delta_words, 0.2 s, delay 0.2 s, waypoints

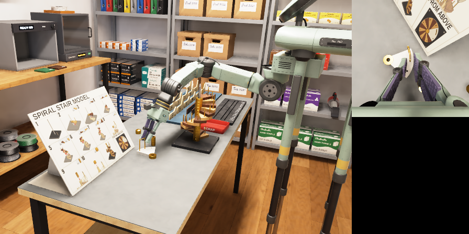R -104 543 1220, -39 87 -31, -63 0 78, 16. Base. Camera 604, 1 34 94, 100 -4 0

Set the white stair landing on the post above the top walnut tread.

R left 6 down 14 near 6 tipaway 0 B500500500
